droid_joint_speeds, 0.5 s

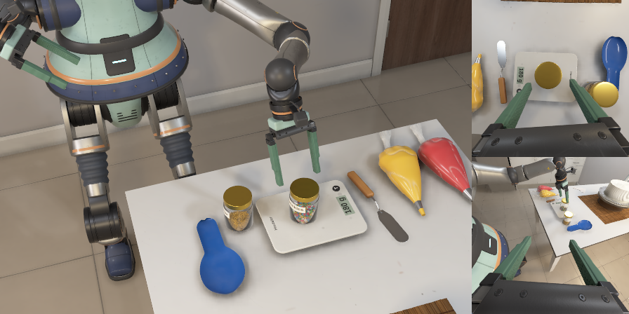R joints 43 63 -3 144 -72 74 6, 306 -122 312, 34 76 -55, 92 -40 2, 80. L joints 65 41 -47 82 -127 92 34, 597 311 132, 39 5 -92, 13 -99 1, 80. Torso joints 284. Camera 1558 -74 1182, -70 18 -69, 28 96 -4

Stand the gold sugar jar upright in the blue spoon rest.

[0.02, 0.00, -0.01, -0.01, 0.01, 0.00, 0.00, 0.00, 0.00, -0.05, 0.04, 0.25, 0.04, 0.16, 0.07, 0.00, -0.003]
